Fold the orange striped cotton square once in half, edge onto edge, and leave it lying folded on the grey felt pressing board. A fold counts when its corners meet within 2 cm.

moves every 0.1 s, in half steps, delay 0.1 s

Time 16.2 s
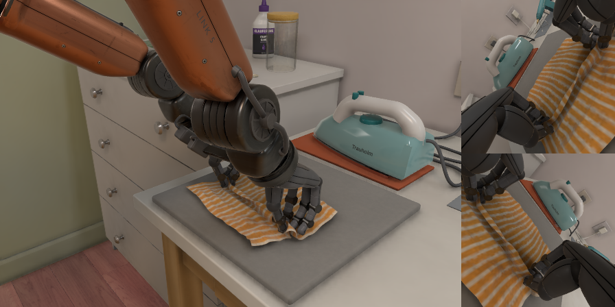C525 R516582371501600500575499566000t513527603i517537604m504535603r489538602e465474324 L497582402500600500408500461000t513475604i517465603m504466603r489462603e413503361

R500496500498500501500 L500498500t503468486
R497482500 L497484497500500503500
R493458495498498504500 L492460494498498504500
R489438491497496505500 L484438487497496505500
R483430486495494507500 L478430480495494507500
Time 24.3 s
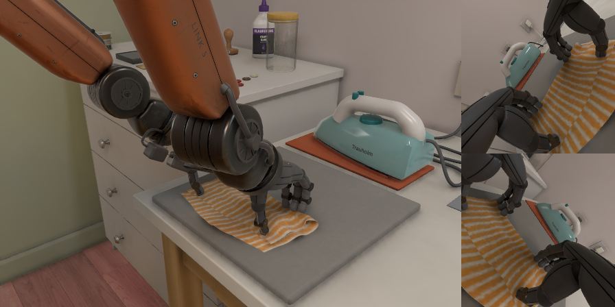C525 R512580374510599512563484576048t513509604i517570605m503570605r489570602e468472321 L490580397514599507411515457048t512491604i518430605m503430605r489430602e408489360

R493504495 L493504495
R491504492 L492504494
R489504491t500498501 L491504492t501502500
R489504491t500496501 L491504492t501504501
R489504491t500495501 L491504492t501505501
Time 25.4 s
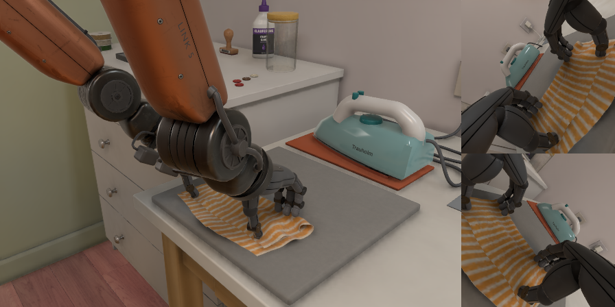C525 R509580371510599513563484576046t512512604i517570605m503570605r489570602e467471320 L488581395514599507411515457046t513489605i518430605m503430605r489430602e407487360

R496502498t501491500 L497502497t501508500
R496490498t501491500 L497490497t501508500
R496472495t501492500 L497472497
R496452495t501500500 L496450495t499500500
R494436492t500505500 L491434495t499496500
R490426485t499506500 L484426493t499495500
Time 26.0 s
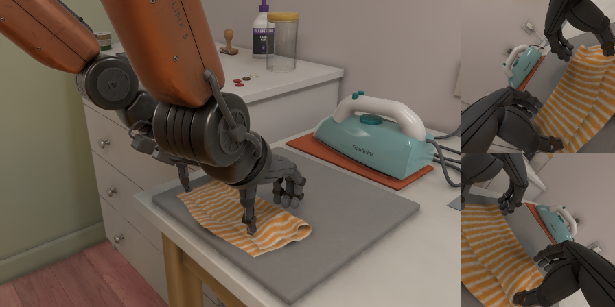C525 R509575370510599512563484576055t513503605i517570605m503570605r489570602e465467317 L487575395514599507411515457053t513496605i518430605m503430605r489430602e405483358

R488426479 L478428490
R484434474 L471436487
R482448476 L471448487
R486466480t500501500 L478464490t500499500
R491480486 L486480493
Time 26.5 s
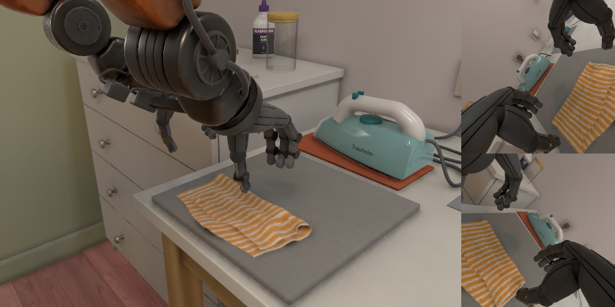C525 R505558365510599513563484576049t512508605i517570605m503570605r489570602e458454304 L481558392514599507411515457049t513492605i518430605m503430605r489430602e397469354

L493492498
hold
hold
hold
hold
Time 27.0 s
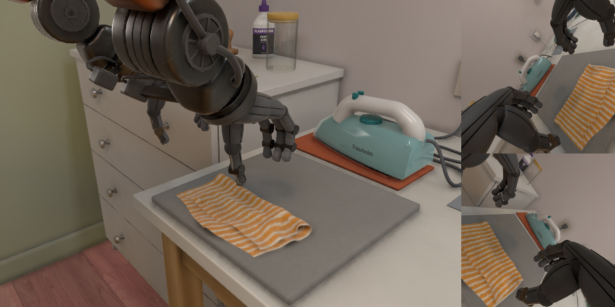C525 R504555363509599512563484576049t512509605i517570605m503570605r489570602e457453301 L479555391514599507411515457048t513491605i518430605m503430605r489430602e395467353

hold
hold
hold
hold
hold
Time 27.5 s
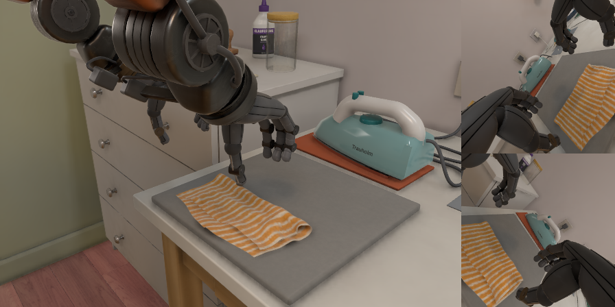C525 R504555363509599512563484576049t512509605i517570605m503570605r489570602e457453301 L479555391514599507411515457048t513491605i518430605m503430605r489430602e395467353

hold
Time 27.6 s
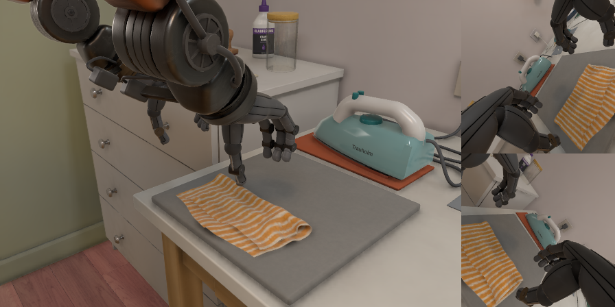C525 R504555363509599512563484576049t512509605i517570605m503570605r489570602e457453301 L479555391514599507411515457048t513491605i518430605m503430605r489430602e395467353

R499498498
hold
hold
R500500500
done
